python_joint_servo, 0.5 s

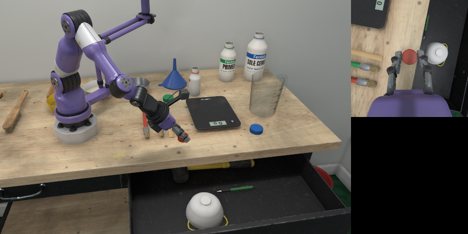R joints 4 26 111 -36 19 136, 371 120 979, 32 54 -78, 86 -52 -1, 32. Camera 767 -465 1513, -49 67 -55, 81 59 0
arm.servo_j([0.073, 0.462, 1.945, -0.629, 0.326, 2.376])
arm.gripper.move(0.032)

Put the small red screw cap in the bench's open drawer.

arm.servo_j([0.274, 0.739, 1.817, -0.587, 0.263, 2.228])
arm.gripper.move(0.024)
